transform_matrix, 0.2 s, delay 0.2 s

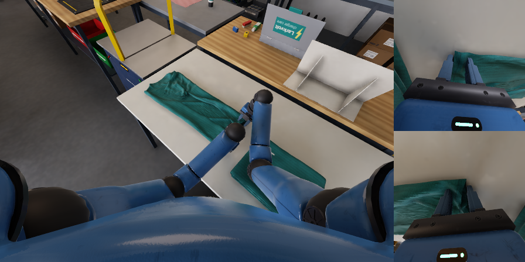R 579 -267 17, 12 12 -99, -68 -71 -16, 37. L 422 -137 17, 19 5 -98, 68 71 17, 32. Base. Head 0 60. Camera 93 0 736, 50 0 -86, 0 -100 0
right matrix: 0.720 -0.684 0.115 0.579 -0.694 -0.711 0.118 -0.267 0.001 -0.165 -0.986 0.017; gripper: 0.037
left matrix: -0.705 0.683 0.190 0.422 0.701 0.711 0.047 -0.137 -0.103 0.167 -0.981 0.017; gripper: 0.032
base: 0.000 0.000 0.000
head: 0.002 1.046

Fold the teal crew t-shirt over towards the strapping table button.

right matrix: 0.720 -0.679 0.141 0.583 -0.694 -0.704 0.152 -0.264 -0.004 -0.207 -0.978 0.011; gripper: 0.032
left matrix: -0.703 0.678 0.216 0.425 0.704 0.706 0.074 -0.133 -0.102 0.204 -0.974 0.013; gripper: 0.026
